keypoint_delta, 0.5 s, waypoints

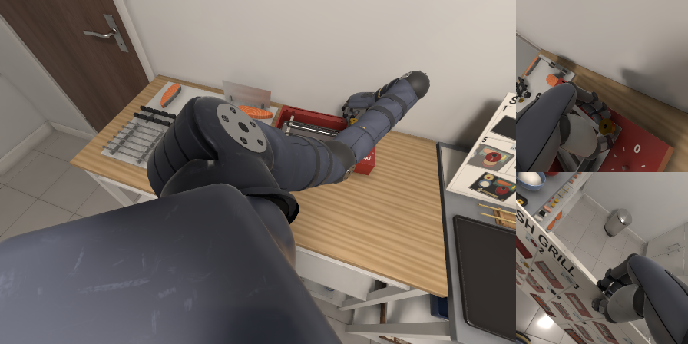R 462 311 -319, -19 98 8, 89 21 -40, 0, tips 15 39 124, 21 54 125, 3 50 126, -13 47 121, -27 50 109. L 332 560 595, 0 100 0, 67 0 -74, 21, tips 15 -28 124, 24 -64 125, 6 -64 125, -9 -41 66, -21 -39 60. Base. Head 73 56. Camera 646, 0 83 56, 100 0 0

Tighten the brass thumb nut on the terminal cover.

R501499500t497515494i499492497m501494497r501499499l500500500 L501501501477499506523499492t500490498i499505499m500505499r499500495l501500495 B500500500 E500500
